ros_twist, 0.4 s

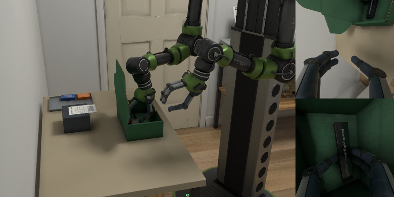R 480 -153 34, 39 -3 -92, 84 -40 37, 33, tips 0 -25 145, 12 25 146, -12 25 146. L 501 74 203, 75 -33 -57, -52 24 -82, 30, tips 0 24 145, 12 -23 146, -12 -23 146. Base. Camera 1262 920 754, -56 -71 -42, -79 62 0

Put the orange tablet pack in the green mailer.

right_twist: {linear: {x: -0.077, y: -0.140, z: 0.136}, angular: {x: 0.22, y: -0.01, z: -0.74}}
right_gripper: {position: 0.056}
right_thumb: {thumb_x: 0.000, thumb_y: -0.026, thumb_z: -0.001}
right_index: {index_x: 0.000, index_y: 0.022, index_z: 0.000}
right_middle: {middle_x: 0.000, middle_y: 0.022, middle_z: 0.000}
left_twist: {linear: {x: 0.000, y: 0.000, z: 0.000}, angular: {x: 0.00, y: 0.00, z: 0.00}}
left_gripper: {position: 0.030}
left_thumb: {thumb_x: 0.000, thumb_y: 0.000, thumb_z: 0.000}
left_index: {index_x: 0.000, index_y: 0.000, index_z: 0.000}
left_middle: {middle_x: 0.000, middle_y: 0.000, middle_z: 0.000}
cmd_vel: {linear: {x: 0.000, y: 0.000}, angular: {z: 0.000}}
